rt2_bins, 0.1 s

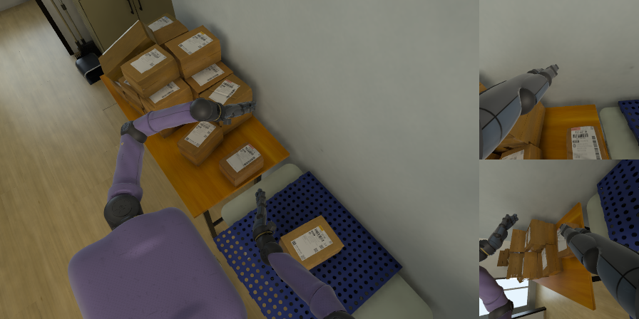R 454 111 221, -26 95 16, 76 30 -57, 26, tips 52 88 63, 26 129 85, 7 129 85. L 613 339 275, 22 -34 -92, -91 -41 -6, 27, tips 52 -88 63, 26 -130 84, 7 -130 84. Camera 232 -241 1198, 27 43 -86, 81 -58 -4

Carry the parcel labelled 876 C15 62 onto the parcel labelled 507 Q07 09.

0 126 144 129 130 129 133 176 128 128 128 128 128 128 128 128 128 132 146 125 137 124 123 172 128 128 128 128 128 128 128 128 128
